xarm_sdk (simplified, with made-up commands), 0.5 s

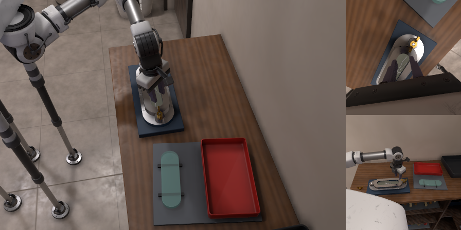R 691 -73 116, 11 2 -99, -51 -85 -7, 33. Camera 813 -803 990, -6 60 -80, 99 10 1
arm.set_servo_cartesian([690.9, -72.5, 115.7, -175.9, -5.1, -31.4])
arm.set_gripper_position(253)

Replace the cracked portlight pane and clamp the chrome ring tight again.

arm.set_servo_cartesian([702.6, -118.6, 111.7, -179.8, -0.2, -38.6])
